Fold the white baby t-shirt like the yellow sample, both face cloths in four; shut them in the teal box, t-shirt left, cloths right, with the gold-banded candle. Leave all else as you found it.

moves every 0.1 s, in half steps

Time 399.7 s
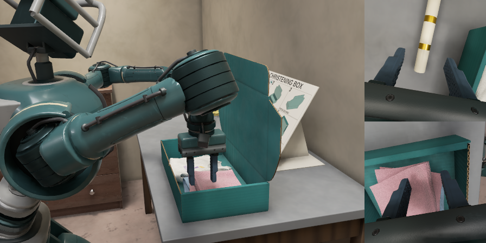C517 R506605456500600500403500476046e505527385 L507605569533594508522501402060e418555588

hold
R500508500
R497518500
R497530500
R499536502
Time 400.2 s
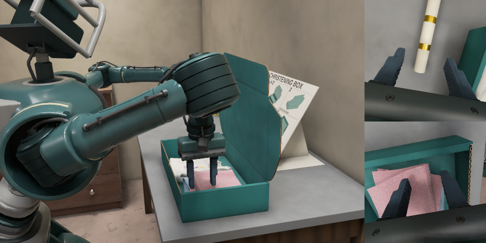C517 R506608456500600500403500476046e506529385 L507605569533594508522501402060e418555588

R497540500
R497540500
R497532500
R499524502
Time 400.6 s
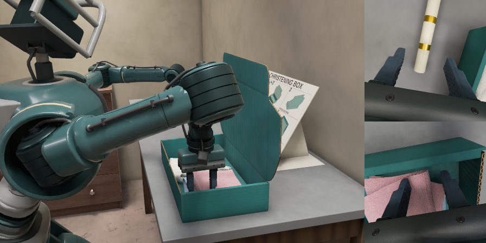C517 R505616457500600500403500476046e508533387 L507605569533594508522501402060e418555588

R499514502
hold
R500500500
hold
R500498500500502500460
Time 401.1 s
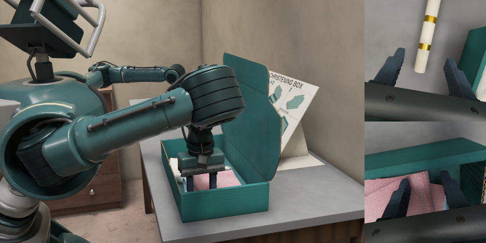C517 R505618457500600500403500476046e508533388 L507605569533594508522501402060e418555588

R500500500500502500460
R500500500500500500460
R500500500500498500467
hold
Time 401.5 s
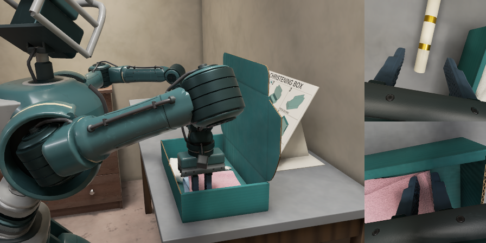C517 R505618457500600500403500476014e508533388 L507605569533594508522501402060e418555588

hold
hold
hold
hold
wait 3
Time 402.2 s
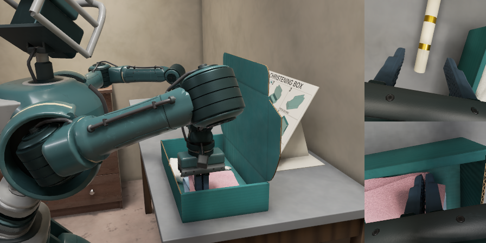C517 R505618457500600500403500476004e508533388 L507605569533594508522501402060e418555588

R498492499501504498500
R496486499501506498500
R490482500500508497500
R487486500498508499500
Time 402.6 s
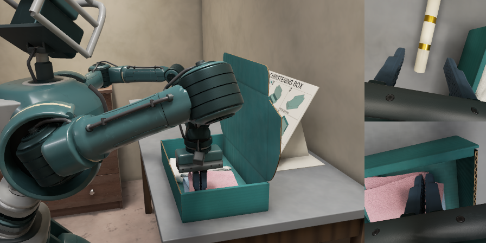C517 R504615457501600500402501481004e508532387 L507605569533594508522501402060e418555588

R482492501500510500500
R479500501500514500500
R479506504500514500500
R483510505500510500500
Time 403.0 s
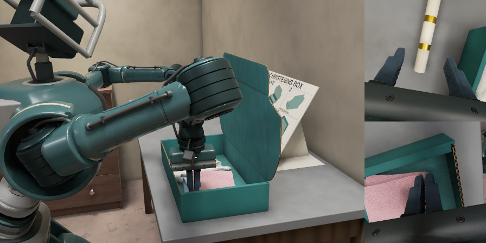C517 R500615457501600500401501488003e507530388 L507605569533594508522501402060e418555588

hold
R497502500
R500500500500502500500
hold
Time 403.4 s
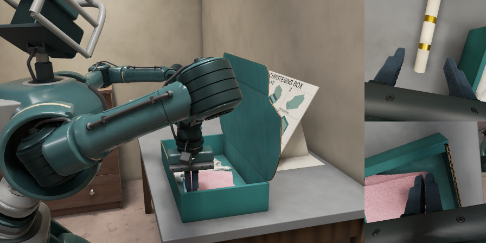C517 R499616457501600500400501491003e507531389 L507605569533594508522501402060e418555588

hold
R500500500500500500524
hold
hold
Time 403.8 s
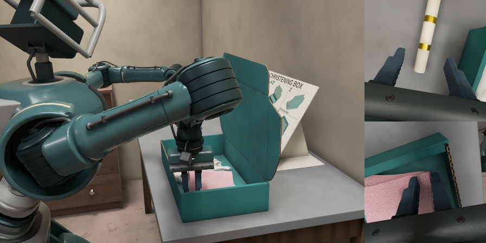C517 R499616457501600500400501491023e507531389 L507605569533594508522501402060e418555588

hold
hold
hold
R500486500e495488496
R500468500e491480493
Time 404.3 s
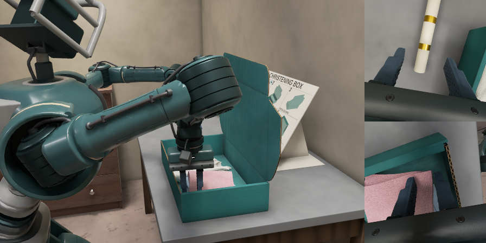C517 R499614457501600500400501491027e507530389 L507605569533594508522501402060e418555588

R500448500500500503500e487476487
R499438502
R502436507500498500500
R502438514500496500500
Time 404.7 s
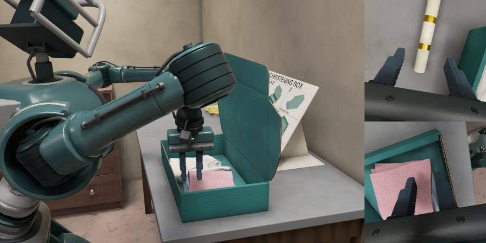C517 R499602458500600500401500490027e504525386 L507605569533594508522501402060e418555588

R504440524
R508442532500496500500
R509444543
R510446549500496500500
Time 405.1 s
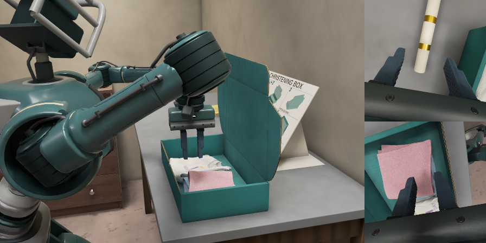C517 R500591464500600500401500488027e503521390 L507605569533594508522501402060e418555588

R511448557
R512452563500498500500e492482559
R511464557500498500500e492486555
R509476543500498500500
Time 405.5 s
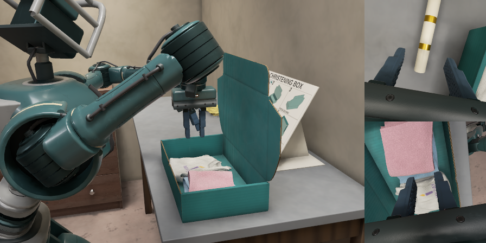C517 R502581476500600500401500486027e501518401 L507605569533594508522501402060e418555588

R506488522
hold
hold
hold
R503496492500494500522 L503502500500498500488
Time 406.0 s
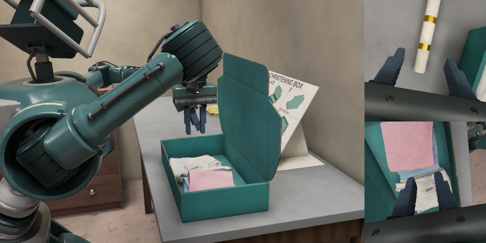C517 R503580479499600500401499485027e501517404 L507605569533594508522501402060e418555588

R506492482500486500500 L504506501
R509488469500478500500 L509510502
R512486461500472500500 L510512500
R515482458500468500500 L510512500500500497500
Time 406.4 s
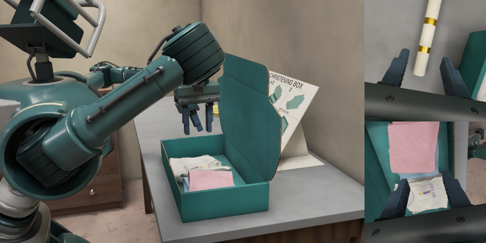C517 R505577474500600500404500471049e502518398 L508607569533594508523501403048e420555588

R513482457500468500500 L512512501
R513482457500468500500 L510514503
R513484457500468500500 L510514500
R513484457498470499500 L509514502
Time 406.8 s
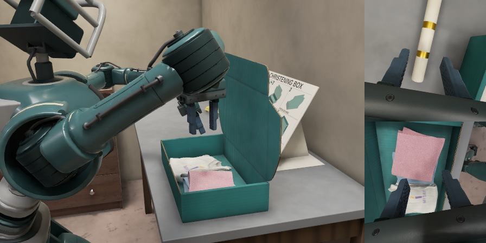C517 R508574465500600500414500450049e502520389 L511609570534594508523500403048e421556588

R513482457498470499500 L509514502
R512482459500468500500e493502464 L509514502
R512482459500468500500 L507512501
R513482457500470500500 L507512501
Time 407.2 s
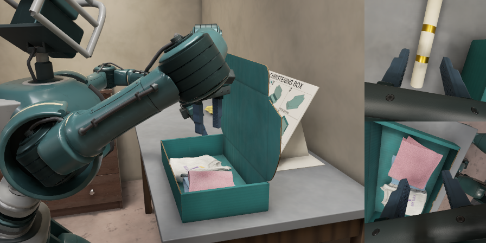C517 R511570456500600500427500432049e501521381 L512612570534594508523500403048e423556587

R513482457500468500500 L506514499500500497500
R513484457500468500500 L504514501
R513484457500468500500 L503514502
R515484458498470499500 L506514502
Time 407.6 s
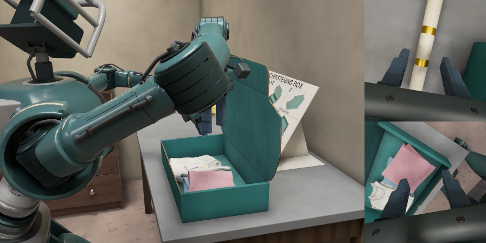C517 R514566447500600501445501417049e500524374 L513615570535593508523500403048e423557587

R515482458498470499500 L504516501
R512482459500468500500 L503516500
R512484459499468502500 L503514500
R513484457499470502500 L503514500
